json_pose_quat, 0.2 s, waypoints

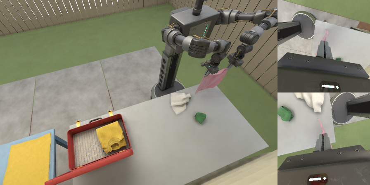R 418 -84 286, -8 1 -100, -99 14 8, 4. L 449 134 286, -8 1 -100, 99 -14 -8, 3. Base. Camera 855 -908 1146, -52 24 -82, 46 89 -3
{"right": {"position": [0.418, -0.084, 0.286], "rotation": [0.025, 0.653, -0.756, -0.028], "gripper": 0.004}, "left": {"position": [0.449, 0.134, 0.286], "rotation": [0.031, -0.755, -0.654, 0.025], "gripper": 0.003}, "base": [0.000, 0.000, 0.000]}

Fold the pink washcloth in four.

{"right": {"position": [0.386, -0.082, 0.286], "rotation": [0.042, 0.650, -0.757, -0.046], "gripper": 0.001}, "left": {"position": [0.417, 0.138, 0.286], "rotation": [0.047, -0.753, -0.655, 0.041], "gripper": 0.001}, "base": [0.000, 0.000, 0.001]}
